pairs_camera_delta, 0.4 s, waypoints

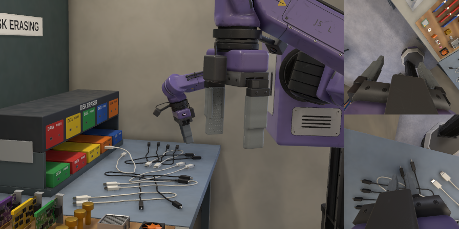R 60 94 1736, 25 94 21, 23 16 -96, 23. L 90 27 684, -2 99 16, -44 -15 89, 94. Base. Camera 1292, 2 -99 -16

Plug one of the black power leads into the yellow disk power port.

R: position x=-1 y=+49 z=+8 rotation rx=+0.2 ry=-5.3 rz=-0.5 | L: position x=+0 y=+0 z=+0 | base forward=+0 left=+0 turn_left=+0.0
